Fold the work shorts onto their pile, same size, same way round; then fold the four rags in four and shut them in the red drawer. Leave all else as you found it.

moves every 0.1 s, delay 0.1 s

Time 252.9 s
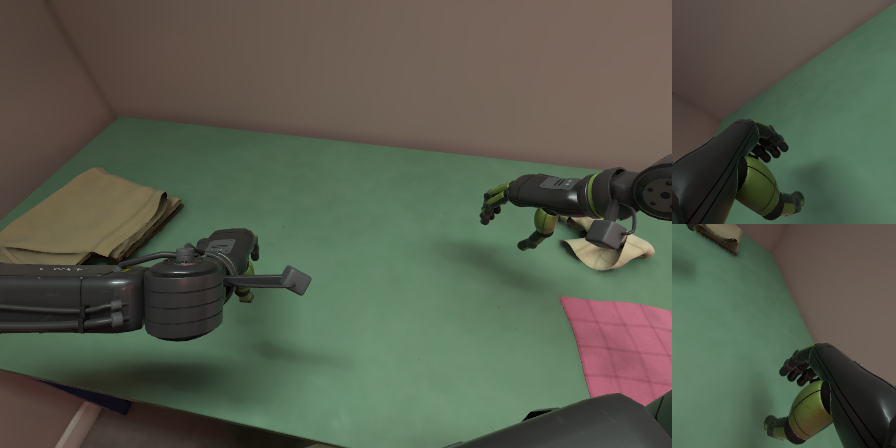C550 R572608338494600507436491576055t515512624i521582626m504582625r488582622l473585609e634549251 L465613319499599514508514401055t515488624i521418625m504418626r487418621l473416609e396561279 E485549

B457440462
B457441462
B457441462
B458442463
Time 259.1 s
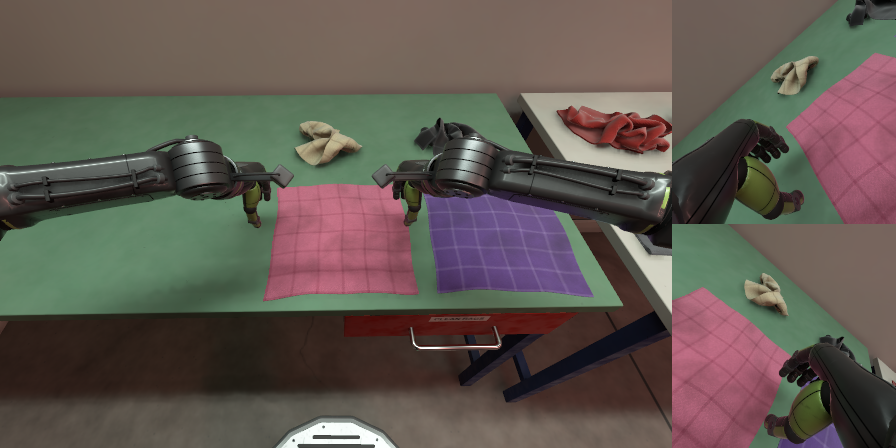C552 R534620355497600499489500599052t515513624i521580626m504580626r488581622l472583609e606563296 L463620354504600500493500400052t515487624i521420626m504419626r487419621l473417609e391558295 E500552

hold
hold
R501502500 L503502500500499501500
R501506502500501500500 L507506501
R501510504501502499500 L511510503500498501500e512503510
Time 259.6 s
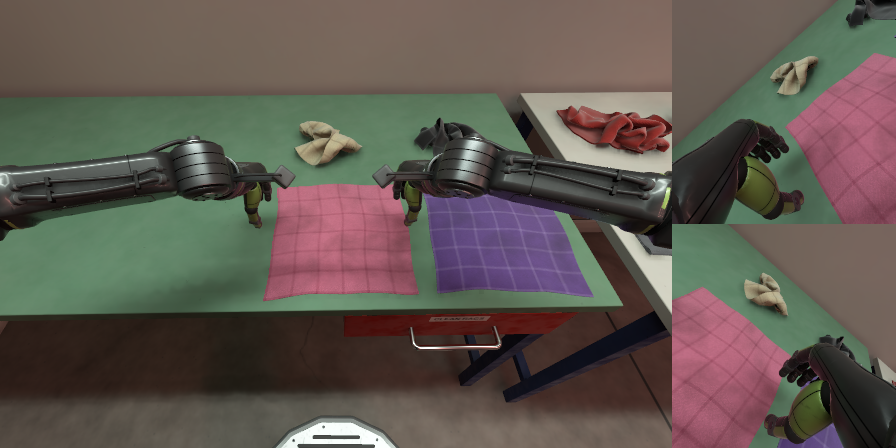C552 R534621355497600499490500599052t515513624i521580626m504580626r488581622l472583609e606563296 L465621354503600500494500400052t515487624i521420626m504419626r487419621l473417609e393559296 E500552

R501513504 L513513504501497501500
R501515503501501499500 L513514503
R501515503501502499500 L511515502501498501500
R500515502 L508515501501497501500
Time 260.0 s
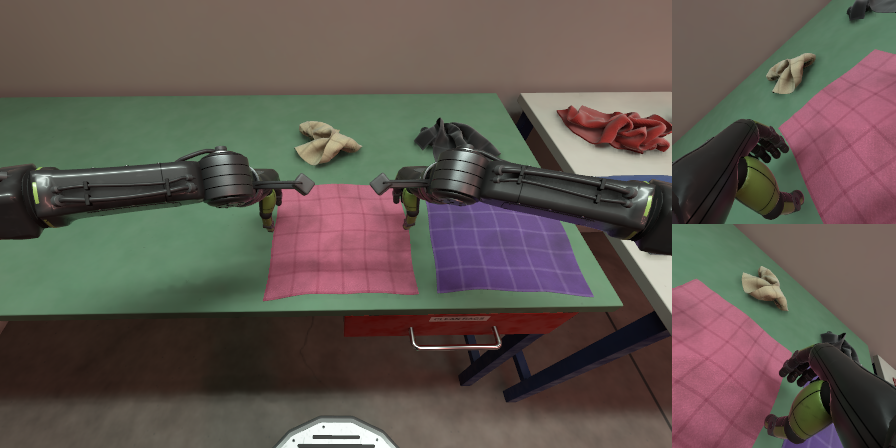C552 R534626357498600501492499600052t515513624i521580626m504580626r488581622l472583609e604566296 L469626355502600500496500400052t515487624i521420626m504419626r487419621l473417609e398561299 E500552

R500516502500501499500 L507516501501497501500
R500516501501502499500 L505516500501498501500
R500517500501502499500 L503516500501498501500
R500517500e495506502 L501517499
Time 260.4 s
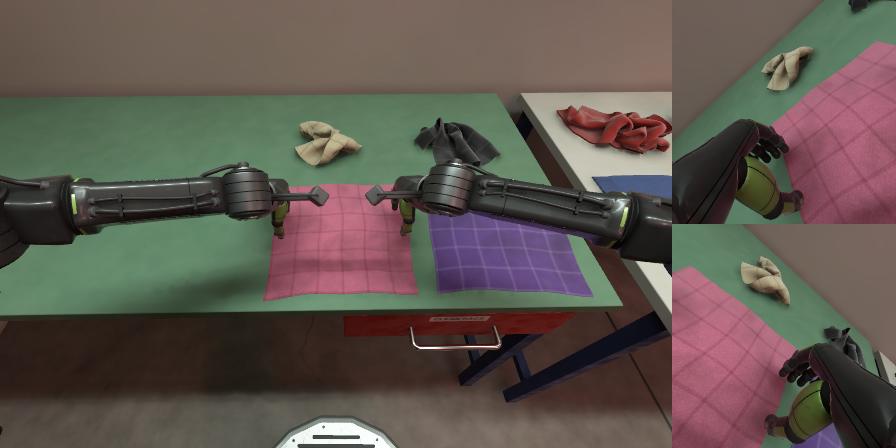C552 R534633358499600501494499600052t515513624i521580626m504580626r488581622l472583609e602570297 L472633356501600501500501400052t515487624i521420626m504419626r487419621l473417609e402566302 E500552

R500517499 L500517499500499500500
R500513499 L500514499
R499509499 L500509499e503503501
R499504499 L500504499
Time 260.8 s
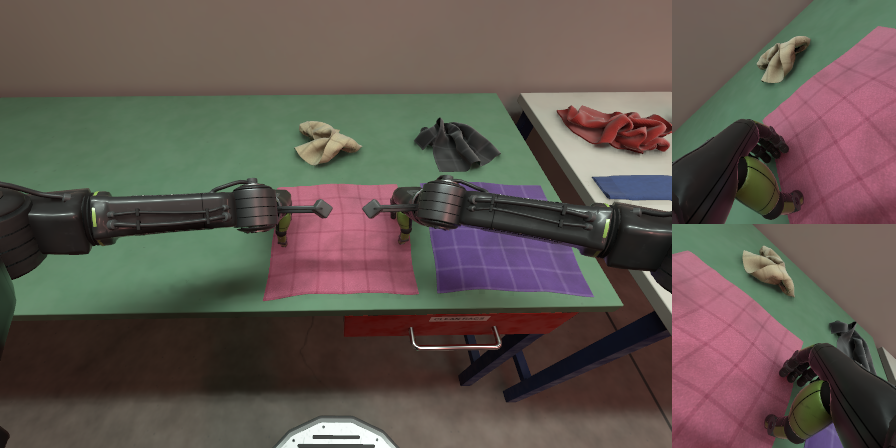C552 R535641359500600501495499600052t515513624i521580626m504580626r488581622l472583609e600573297 L473641356500600501502501400052t515487624i521420626m504419626r487419621l473417609e405570302 E500552

hold
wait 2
R501500499 L499501499
R501501499 L499502499
R500501499
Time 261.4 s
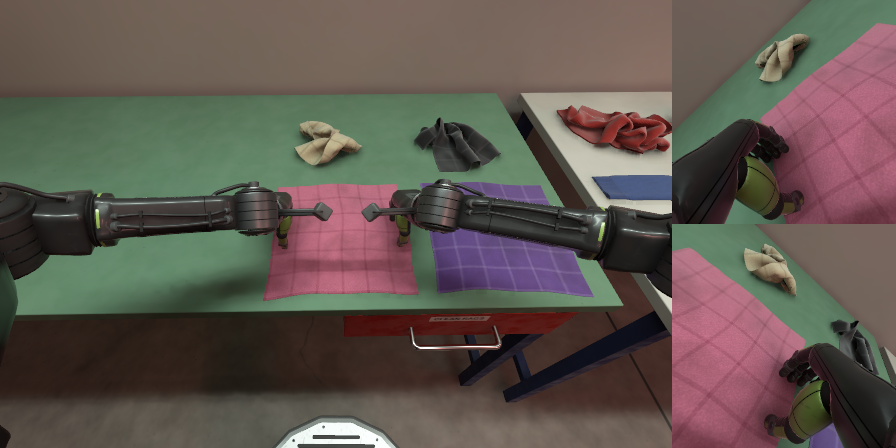C552 R535642359500600502495498600052t515513624i521580626m504580626r488581622l472583609e600574297 L473642357500600502502502400053t515487624i521420626m504419626r487419621l473417609e405570302 E500552

hold
L500502499t500499501
hold
Rt500505501i500495500m500495500r500495500l500495500 Lt500495500i500505500m500506500r500505500l500505500
hold
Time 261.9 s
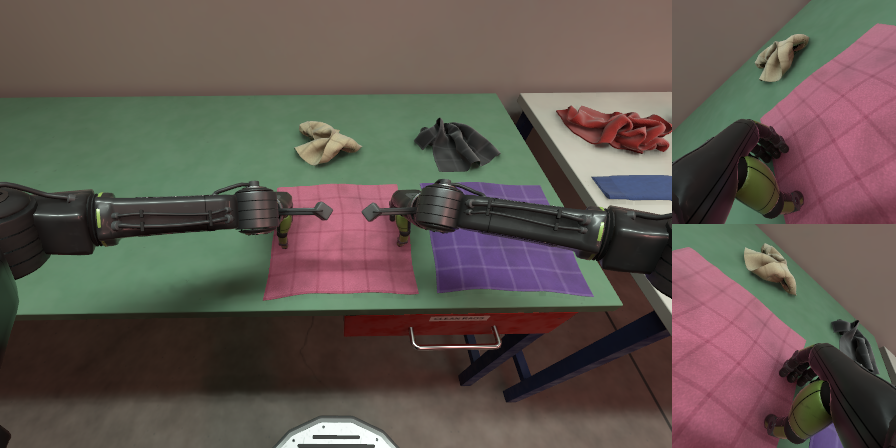C552 R535642359500600501495499600051t515513624i521579626m504579626r488580622l472582609e600574297 L473642357500600501502501400051t515487625i521421626m504420626r487420621l473418609e405570303 E500552

R500500499t500505500i500495500m500495500r500495500l500495500 L499502499i500505500m500506500r500505500
Rt500505500i500494500m499495500r500495500l500495500 L499501499t500495500i500506500m500506500r500505500l500504500
R500500500t500505500i500494500m499495500r500495500l500495500 Li500506500m500506500r500505500l500505500
Rt500505500i500494500m500495500r500495500l500495500 Lt500495500i500506500m500506500r500505500
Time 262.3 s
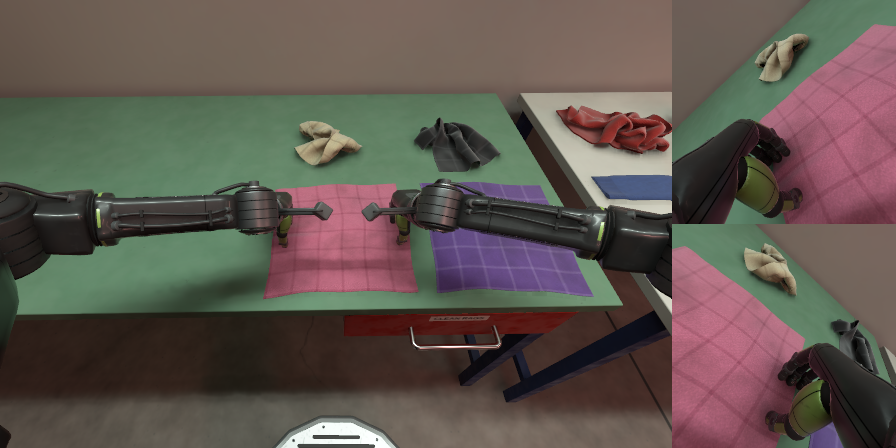C552 R535642359500600501495499600041t515517625i521573626m504573626r488574622l472576609e600574297 L473642357500600501502501400041t515483624i521427626m504428626r487426622l473423609e405570302 E500552

Rt500505500i500494500m500494500r500495500l500495500 Lt501495500i500506500m500506500r500505500l500505500
Rt500506500i500494500m500494500r500495500l500495500 Lt501495500i500506500m500506500r500505500l500505500
Rt500506500i500494500m500494500r500495500l500495500 Lt500495500i500506500m500506500r500505500l500505500
Rt500506500i500494500m500494500r500495500l500495500 Lt500494500i500507500m500506500r500505500l500505500
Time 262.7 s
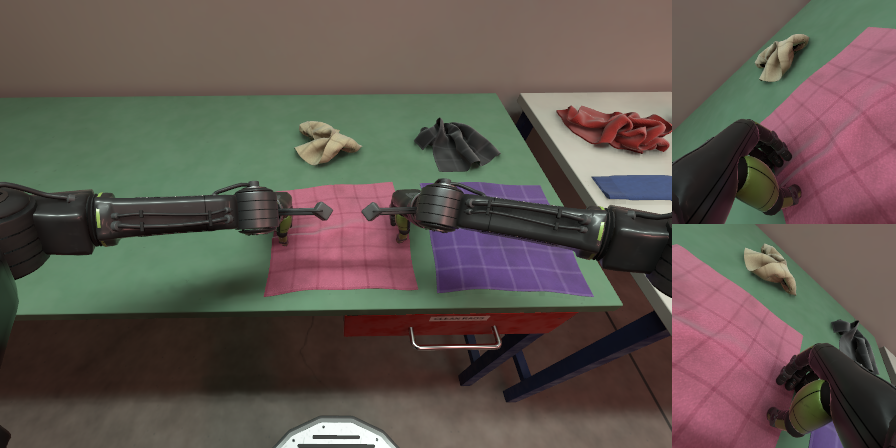C552 R535642359500600501495499600028t515523625i521565626m504566626r488568622l472569609e600574297 L473642357500600501502501400030t515479625i521435626m504435626r487432621l472430609e405570302 E500552

Rt500506500i500494500m500494500r500495500l500495500 Lt500494500i500507500m500506500r500505500l500505500
Rt500507500i500493500m500494500r500495500l500495500 Lt500494500i500507500m500506500r500505500l500505500
Rt500507500i500493500m500494500r500495500l500495500 Lt500494500i500507500m500506500r500505500l500505500
Rt500507499i500493499m500494499r500495500l500495500 Lt500494500i500507500m500506500r500505500l500505500
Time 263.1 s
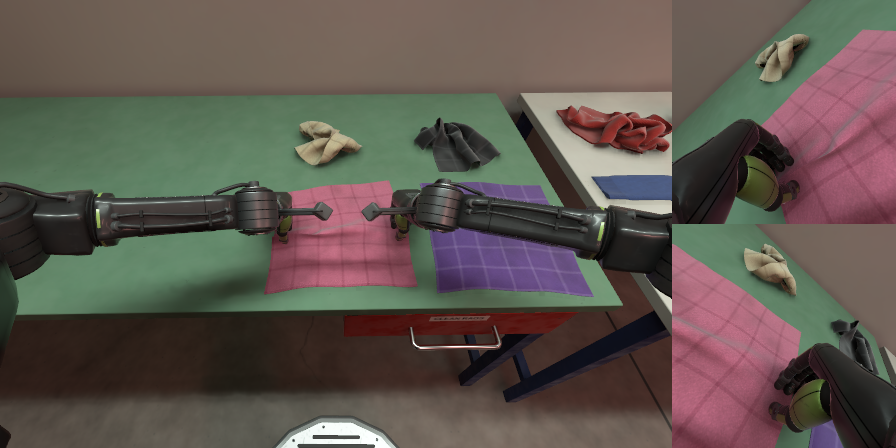C552 R534642359500600501495499600012t515531625i521557626m504558626r488561622l472562609e600574297 L473642357500600501502501400015t515473625i521443626m504443626r487439622l472436609e405570302 E500552

Rt500507499i500493499m500494499r500495500l500495500 Lt500494499i500507499m500506499r500505500l500505500
Rt500506500i500494499m500494500r500495500l500495500 Lt500493499i500508498m500506499r500505500l500505500
Ri500495499r500495500l501495500 Lt500493500m500506500r500505500l500505500
R500499499t500505500i500496499m500495500r500495500l501495500 Lm500505500r500505500l500506500
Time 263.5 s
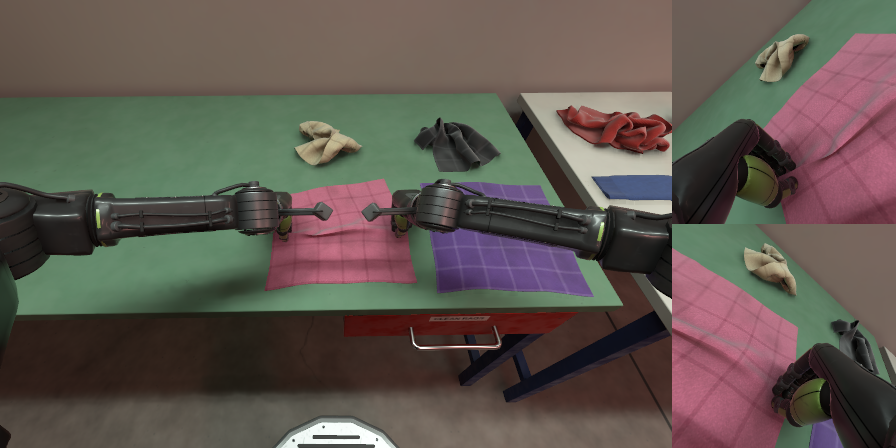C552 R534642359500600501495499600000t515537625i521549625m504551626r488555622l472556609e600574297 L473642357500600502502502400004t515469625i521451625m504450626r487445622l472443609e405570302 E500552

Rt500506500m500495500r500495500l500495500 Lt501496499i500501499m500501499r500508500l500509500
Rt500507500r500495500l500495500 Lt501490497i499506498m500503498
Rt500507500r500495500l500496500 Lt501487496i499508497m501504498
Rt500507499i500499500 L499501499
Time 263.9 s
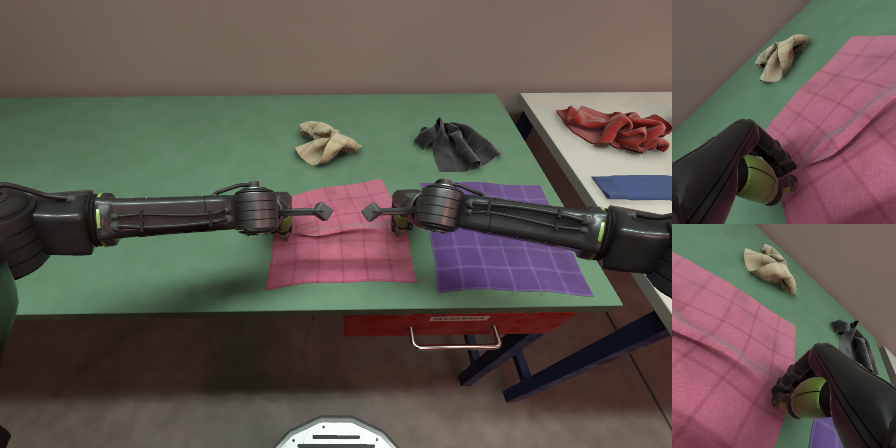C552 R534642359500600502495498600000t515540626i521549625m504547626r488550622l472551609e600574297 L473642357500600502502502400002t515467625i521451625m504451625r487452622l472451610e405570302 E500552

Rt501510496i499495498m500498498
Rt501514495i499492497m501497498
hold
hold
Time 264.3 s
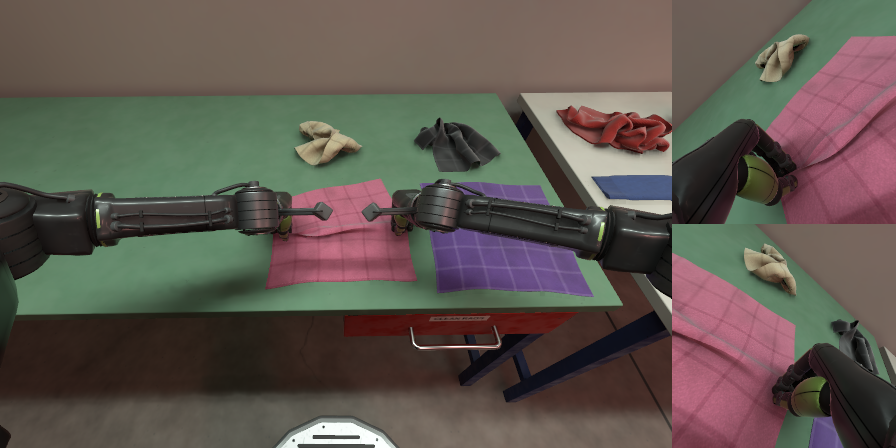C552 R535642359500600501495499600000t515542625i522551626m504547625r488547622l472549609e600574297 L473642357500600502502502400001t515468625i522452625m505451626r487453622l472452609e405570302 E500552

hold
hold
Rt501516495i498490496m500496498 Lt502484495i499508497m500505498
Rt502517494i498489496 Lt502482494i498509496
Rt502517494
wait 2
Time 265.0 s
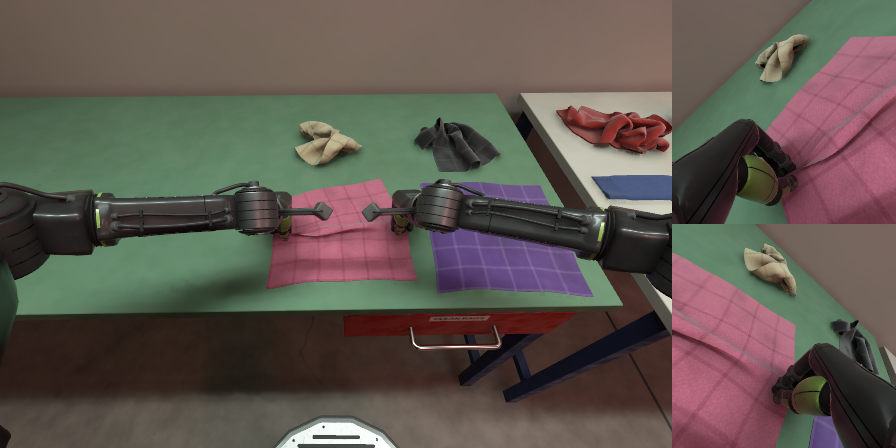C552 R535642359500600502495498600000t515544625i522551626m504547625r488547622l472549609e600574297 L473642357500600502502502400001t514467625i520451625m504452626r487453622l472452609e405570302 E500552

Rt502517494
Li500510496
hold
Rt502516494
R500497500t501505498i499500500m500505500r499508501l498508502
R500495500499499500500t501490500i500516501m499522501r499524502l497519502
R500492500499498500500t501476500i501528500m499532500r499531501l500531500
R499491500499498500500t500470500i500524500m500527501r500523500l501523499
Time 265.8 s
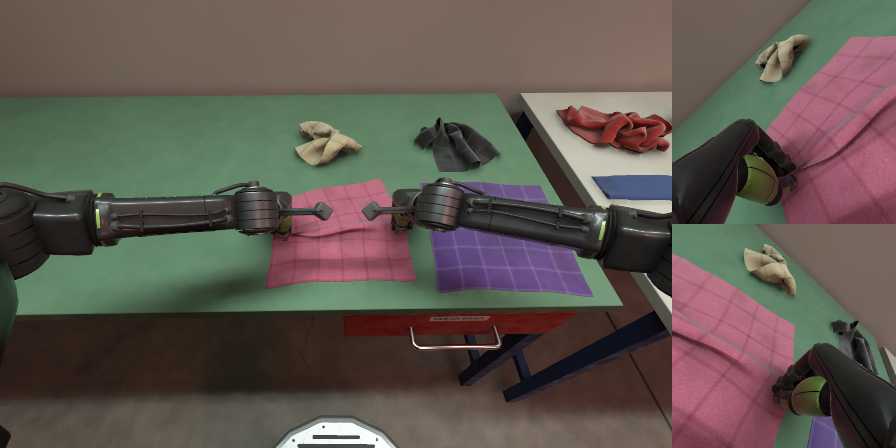C552 R535642359500600501494499600000t515543625i522554627m504553626r487556623l470557611e600573297 L473642357500600502502502400001t514467625i521451625m504452626r487453622l472452609e405570302 E500552

R499492500499498500500t499476499i499514498m501514499r501509498
R499493501499498500500i499508499m501506499r501506498l502507499
R499494501499498500500t500495499
R499496501499498500500
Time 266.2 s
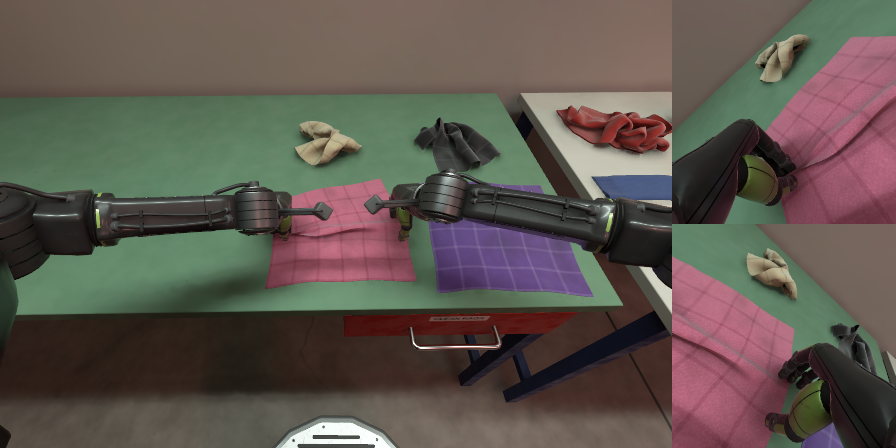C552 R534638359500600499491501600050t515514624i521578625m504580625r487578622l472580610e601571297 L473642357500600502502502400001t514467625i521452625m504452626r487453622l472452609e405570302 E500552

R498498502
R497499503
R497498503
R497498504
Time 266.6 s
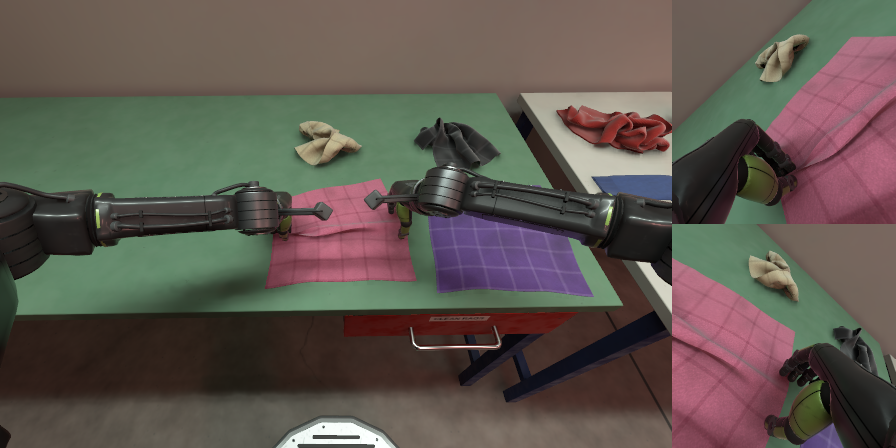C552 R534638361500600498489502599054t515512624i521581626m504581625r487582621l473584610e600571298 L473642357500600502502502400001t514467625i521452625m504452626r487453622l472452609e405570302 E500552

R496498505
R496499505
R495499506
R495499507
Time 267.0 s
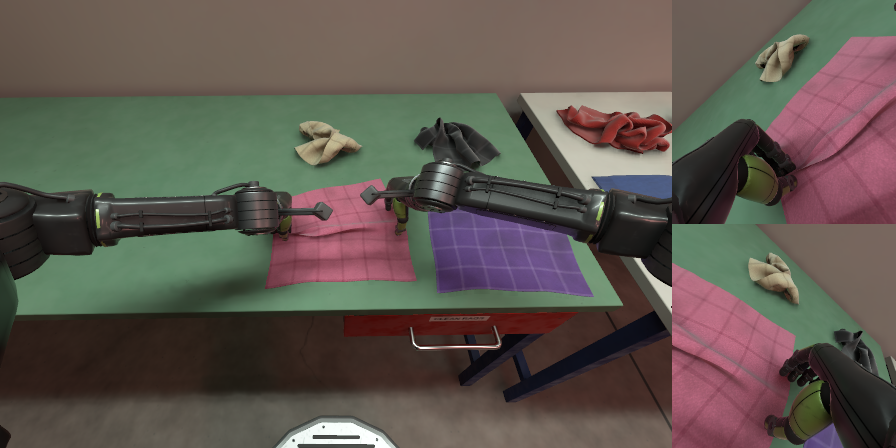C552 R532637363500600498489502599054t515512624i521581626m504581625r487582621l473584610e598571299 L473642357500600502502502400001t514467625i521452625m504452626r487453622l472452609e405570302 E500552

R496498505
R497498503
R498499502
hold
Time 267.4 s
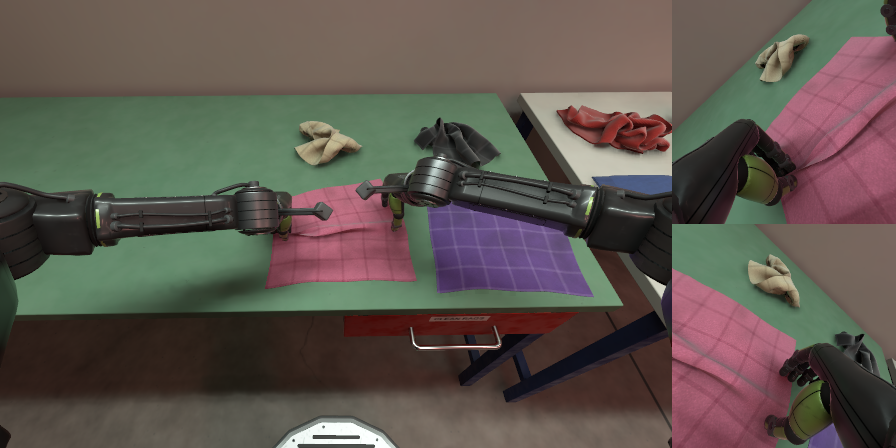C552 R531637365500600498489502599054t515512624i521581626m504581625r487582621l473584610e596571301 L473642357500600502502502400001t514467625i521452625m504452626r487453622l472452609e405570302 E500552

R500499499
hold
hold
R500501499
R500503499
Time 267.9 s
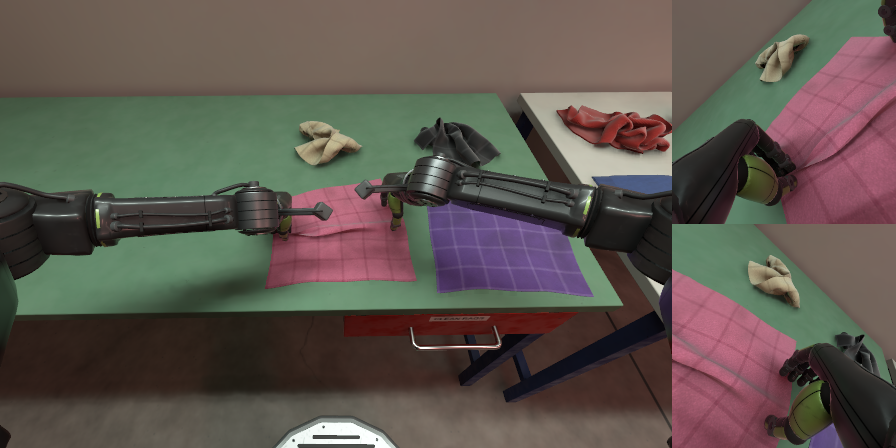C552 R530637366500600498489502599054t515512624i521581626m504581625r487582621l473584610e596571301 L473642357500600502502502400001t514467625i521452625m504452626r487453622l472452609e405570302 E500552

R500505499
R500507499
R500507499
R499507499e496500502
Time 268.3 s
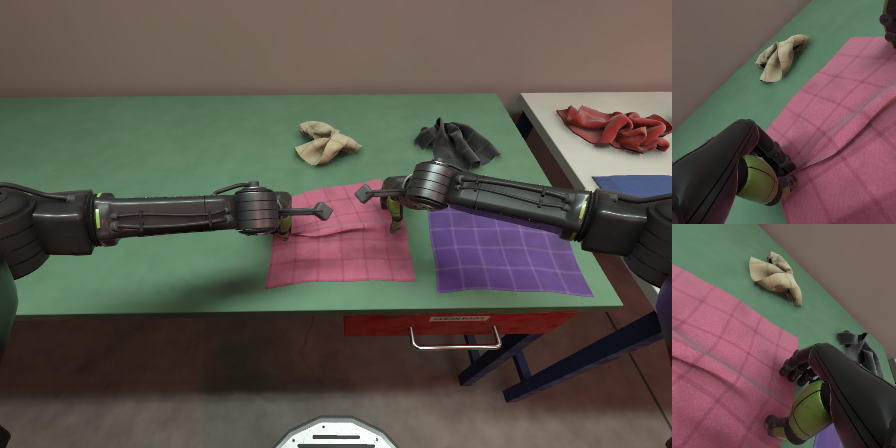C552 R531641366500600498490502599054t515512624i521581626m504581625r487582621l473584610e595573301 L473642357500600502502502400001t514467625i521452625m504452626r487453622l472452609e405570302 E500552

R499505499e496501502
R500503500e498501501
hold
R500500499
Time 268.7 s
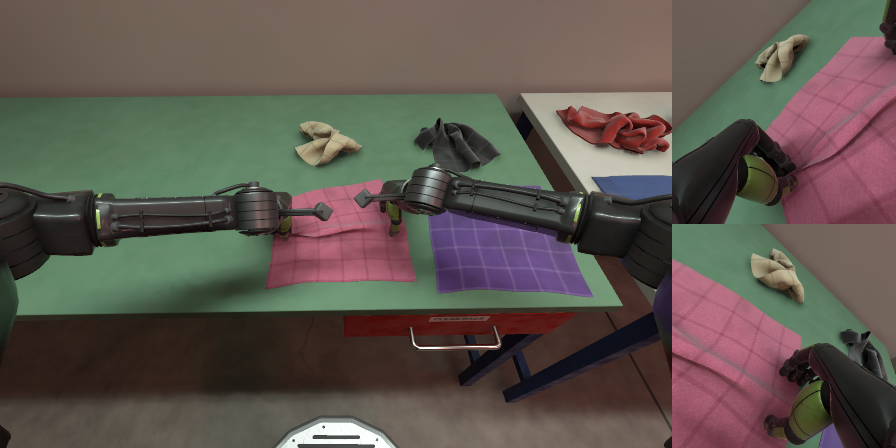C552 R531643366500600498489501599054t515512624i521581626m504581625r487582621l473584610e595573301 L473642357500600502502502400001t514467625i521452625m504452626r487453622l472452609e405570302 E500552

hold
Rm500500501
Rt500506501i500495500m500496501r500495500l500497499
Rt500506500
Ri500495500m500495500r500495500l500497500
Rt500504500i500495500m500495500r500495500l500495500
Rt500504500i500495500m500495500r500495500l500494500
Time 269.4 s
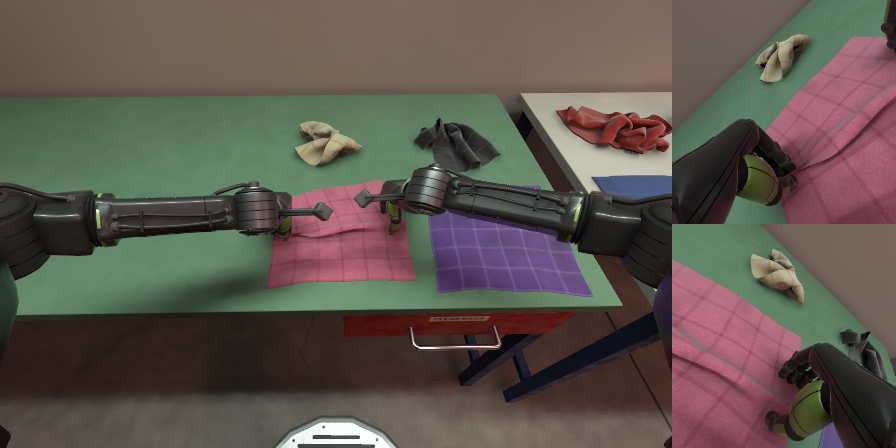C552 R531643366500600499489501599044t515518624i521576626m504577625r487577621l473580609e595573301 L473642357500600502502502400001t514467625i521452625m504452626r487453622l472452609e405570302 E500552

Ri500495500m500495500r500495500l500496500
Rt500504500i500494500m500495500r500495500l500495500
Rt500504500i500494500m500495500r500495500l500495500
Rt500504500i500494500m500496500r500495500
